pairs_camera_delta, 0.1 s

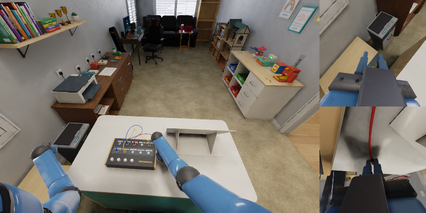R 64 391 830, 36 89 28, 75 -46 47, 11. L -719 280 809, -53 21 82, 83 -8 55, 30. Base. Camera 886, 0 -73 -68

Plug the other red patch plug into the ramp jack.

R: position x=-15 y=-15 z=-13 rotation rx=+6.0 ry=-4.2 rz=+0.8 grip=-11 | L: position x=+0 y=+0 z=-1 | base forward=+0 left=+0 turn_left=+0.0
